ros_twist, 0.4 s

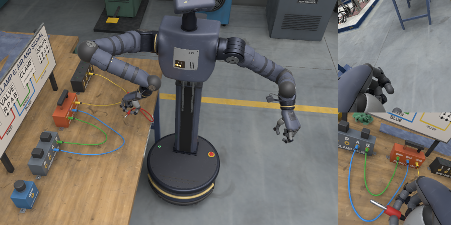R 372 -228 208, 24 -6 -97, -25 -97 0, 2, tips 18 34 106, 19 57 108, 6 46 62, -10 43 55, -22 42 51. L 399 480 218, 15 -19 -97, -82 -57 -1, 14, tips 17 -26 106, 17 -68 108, 6 -44 74, -10 -40 66, -22 -39 59. Base. Camera 1435 175 1366, -69 -13 -72, -19 98 0

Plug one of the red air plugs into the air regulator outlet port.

right_twist: {linear: {x: 0.000, y: 0.000, z: 0.000}, angular: {x: 0.00, y: 0.00, z: 0.00}}
right_gripper: {position: 0.000}
right_thumb: {thumb_x: 0.000, thumb_y: 0.000, thumb_z: 0.000}
right_index: {index_x: 0.000, index_y: 0.000, index_z: 0.000}
right_middle: {middle_x: 0.000, middle_y: 0.000, middle_z: 0.000}
right_ring: {ring_x: 0.000, ring_y: 0.000, ring_z: 0.000}
right_little: {little_x: 0.000, little_y: 0.000, little_z: 0.000}
left_twist: {linear: {x: 0.000, y: 0.000, z: 0.000}, angular: {x: 0.00, y: 0.00, z: 0.00}}
left_gripper: {position: 0.015}
left_thumb: {thumb_x: 0.000, thumb_y: 0.000, thumb_z: 0.000}
left_index: {index_x: 0.000, index_y: 0.000, index_z: 0.000}
left_middle: {middle_x: 0.000, middle_y: 0.000, middle_z: 0.000}
left_ring: {ring_x: 0.000, ring_y: 0.000, ring_z: 0.000}
left_little: {little_x: 0.000, little_y: 0.000, little_z: 0.000}
cmd_vel: {linear: {x: 0.189, y: 0.000}, angular: {z: -0.010}}
